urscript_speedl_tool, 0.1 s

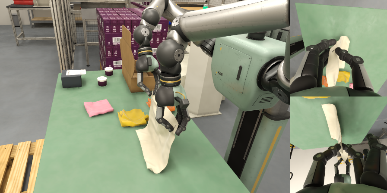R 37 391 749, 17 86 -48, 97 -5 25, 0, tips 0 -3 144, 23 78 145, 0 9 149, -23 78 145. L 97 403 537, 9 99 -12, -96 6 -26, 0, tips 0 -1 142, 23 -15 146, 0 -12 150, -23 -14 146. Base. Camera 587, 2 48 88, 100 -4 0

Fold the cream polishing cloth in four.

speedl(in_tool([0.049, 0.058, 0.097, -0.08, -0.04, 0.05]), a=5) # right
rq_move(255) # right
set_thumb([0.000, 0.000, 0.000]) # right
set_index([0.000, 0.000, 0.000]) # right
set_middle([0.000, 0.000, 0.000]) # right
set_ring([0.000, 0.000, 0.000]) # right
speedl(in_tool([-0.014, -0.058, 0.107, 0.11, 0.03, 0.01]), a=5) # left
rq_move(255) # left
set_thumb([0.000, 0.000, 0.000]) # left
set_index([0.000, 0.000, 0.000]) # left
set_middle([0.000, 0.000, 0.000]) # left
set_ring([0.000, 0.000, 0.000]) # left
set_base([0.000, 0.000, 0.00])
